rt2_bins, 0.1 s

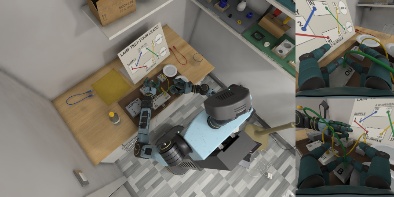R 397 -140 93, 76 64 -14, 64 -76 -1, 66, tips 19 -41 131, 19 41 131, -19 9 127, -19 -9 127. L 531 -47 94, 61 -75 -24, -77 -64 2, 67, tips 19 41 131, 19 -42 131, -19 -9 127, -19 9 126. Base. Camera 104 354 1260, 27 -23 -94, -63 -77 0

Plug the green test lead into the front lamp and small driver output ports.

0 127 128 130 128 128 128 103 128 128 128 128 128 128 128 128 128 128 128 128 128 128 130 128 128 128 103 128 128 128 128 128 128 128 128 128 128 128 128 128 128 128
